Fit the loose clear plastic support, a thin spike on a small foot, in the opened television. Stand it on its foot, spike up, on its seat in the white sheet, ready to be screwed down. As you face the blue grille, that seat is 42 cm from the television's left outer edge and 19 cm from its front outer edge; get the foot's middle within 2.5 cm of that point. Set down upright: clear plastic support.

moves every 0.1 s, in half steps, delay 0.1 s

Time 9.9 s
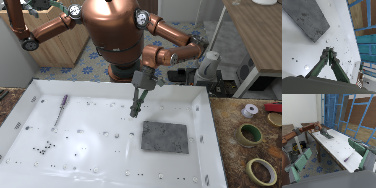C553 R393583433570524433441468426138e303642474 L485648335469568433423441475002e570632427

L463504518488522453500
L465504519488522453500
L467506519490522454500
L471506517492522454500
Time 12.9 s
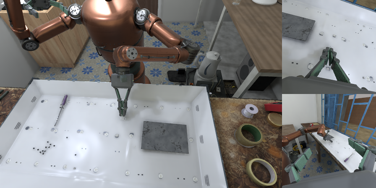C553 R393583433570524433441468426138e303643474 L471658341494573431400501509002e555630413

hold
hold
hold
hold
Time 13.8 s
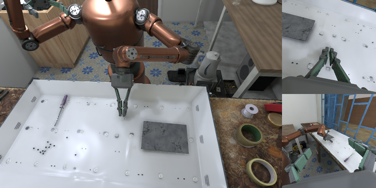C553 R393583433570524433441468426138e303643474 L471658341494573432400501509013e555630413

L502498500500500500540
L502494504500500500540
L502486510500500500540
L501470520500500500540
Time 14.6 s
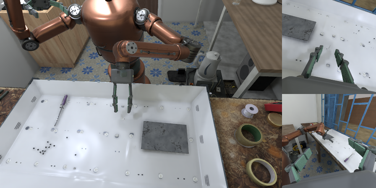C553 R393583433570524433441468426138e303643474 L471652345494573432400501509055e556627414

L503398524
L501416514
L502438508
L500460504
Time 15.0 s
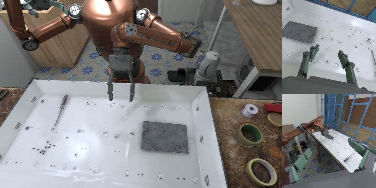C553 R393583433570524433441468426138e303643474 L472635349494573432400501509079e554618413

hold
hold
hold
hold
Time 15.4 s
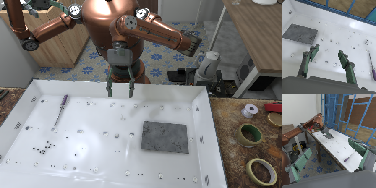C553 R393583433570524433441468426138e303643474 L472631350494573432400501509079e554617412

hold
hold
hold
hold
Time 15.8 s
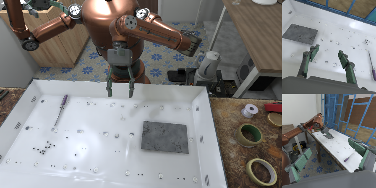C553 R393583433570524433441468426138e303643474 L472631350494573432400501509079e554617412

hold
hold
hold
hold
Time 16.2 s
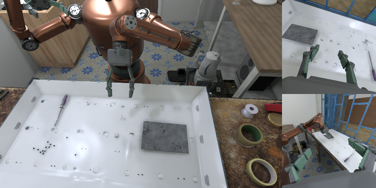C553 R393583433570524433441468426138e303643474 L472631350494573432400501509079e554617412

done
